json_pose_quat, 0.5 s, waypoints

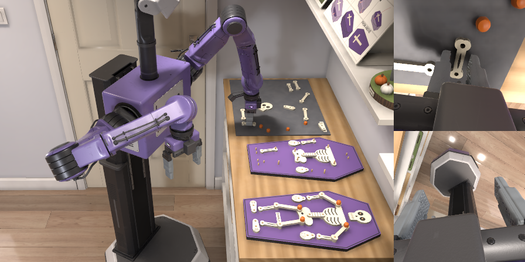R 343 -267 286, 0 0 -100, -38 -93 0, 94. L 292 405 27, 0 0 -100, 42 -91 0, 26. Base. Camera 866 -1117 1146, -39 71 -59, 88 48 -1
{"right": {"position": [0.343, -0.267, 0.286], "rotation": [0.000, 0.981, -0.193, 0.001], "gripper": 0.094}, "left": {"position": [0.292, 0.405, 0.027], "rotation": [0.002, -0.977, -0.213, 0.000], "gripper": 0.026}, "base": [0.000, 0.000, 0.000]}

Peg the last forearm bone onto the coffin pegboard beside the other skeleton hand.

{"left": {"position": [0.291, 0.405, 0.020], "rotation": [0.002, -0.977, -0.213, -0.001], "gripper": 0.000}}
